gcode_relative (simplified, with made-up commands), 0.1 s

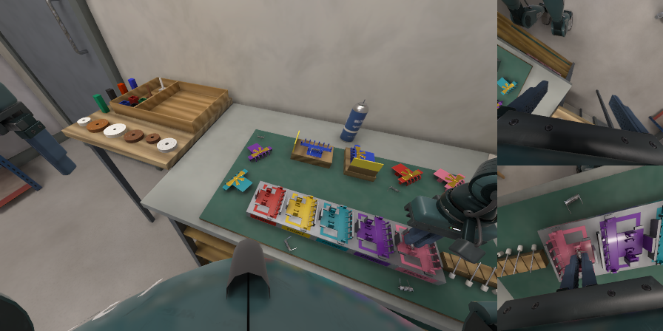R 281 -374 892, 1 -1 -100, 37 93 -1, 7. L 309 342 1105, 0 0 -100, 0 100 0, 110. Base. Head 0 46. Camera 110 0 1310, 70 0 -72, 0 -100 0

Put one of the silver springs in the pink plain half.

T1 G91 G1 X0.0 Y0.0 Z-1.0 A0.0 B0.0 C0.0 S22.3
